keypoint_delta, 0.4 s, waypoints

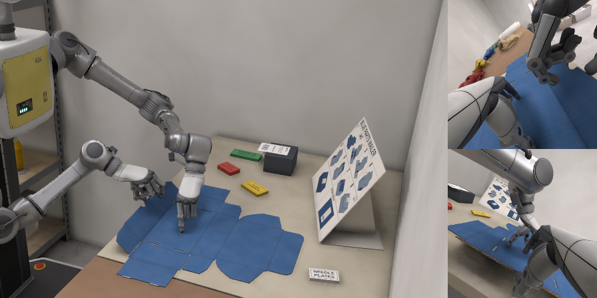R -180 855 1426, 40 92 5, 89 -37 -28, 25, tips 15 21 122, 17 79 124, 6 47 80, -11 43 71. L -74 900 1383, 2 100 -1, 15 0 99, 63, tips 10 3 133, 13 -105 135, 7 -47 78, -11 -44 70. Base. Camera 1696, 2 43 90, 100 -5 0

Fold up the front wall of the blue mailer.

R463539460497501501490506506t501502499i500500500m500499500r500499500 L498516503496500496497500504t500498500i503501501m500500500r500500500 B500500500
